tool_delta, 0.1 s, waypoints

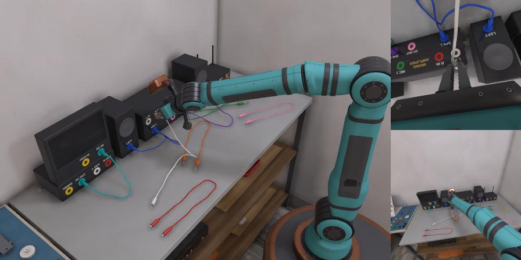R -151 799 1165, -60 65 47, -62 0 -79, 11. Camera 955, -1 60 80, 100 2 0

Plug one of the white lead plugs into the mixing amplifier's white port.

R500500508500499500490
